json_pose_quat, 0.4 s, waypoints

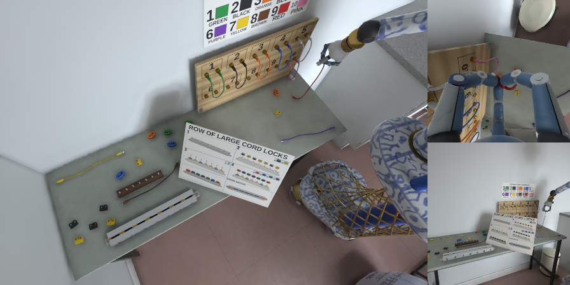R 568 243 229, 37 7 -93, -92 19 -35, 8, tips 0 -11 131, 11 5 133, -11 5 132. Base. Camera -21 986 1016, 38 -16 -91, -29 -96 4
{"arm": {"position": [0.568, 0.243, 0.229], "rotation": [0.165, -0.630, 0.753, -0.093], "gripper": 0.008, "thumb": [0.000, -0.011, 0.131], "index": [0.011, 0.005, 0.133], "middle": [-0.011, 0.005, 0.132]}, "base": [0.000, 0.000, 0.000]}

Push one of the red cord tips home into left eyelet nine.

{"arm": {"position": [0.558, 0.280, 0.219], "rotation": [0.174, -0.756, 0.612, -0.154], "gripper": 0.000, "thumb": [0.000, -0.011, 0.132], "index": [0.000, 0.004, 0.126], "middle": [0.000, 0.003, 0.124]}}
